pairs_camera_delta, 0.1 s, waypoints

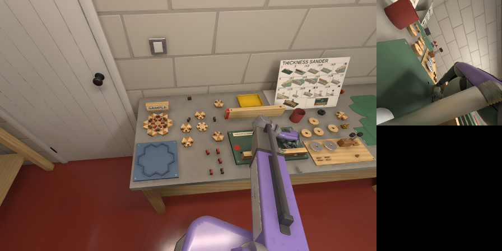R 540 108 903, 43 82 38, 90 -33 -30, 0, tips 14 35 121, 16 63 122, 6 33 78, -8 29 71, -17 31 62. Base. Camera 831, 0 -61 -80

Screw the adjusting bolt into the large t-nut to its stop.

position x=-1 y=+0 z=+1 rotation rx=-0.3 ry=-0.8 rz=+0.6 thumb thumb_x=+0 thumb_y=+2 thumb_z=-1 index index_x=+0 index_y=-1 index_z=-1 middle middle_x=+0 middle_y=+0 middle_z=+1 ring ring_x=+0 ring_y=+0 ring_z=+1 little little_x=+0 little_y=+0 little_z=+0 | base forward=+0 left=+0 turn_left=+0.0
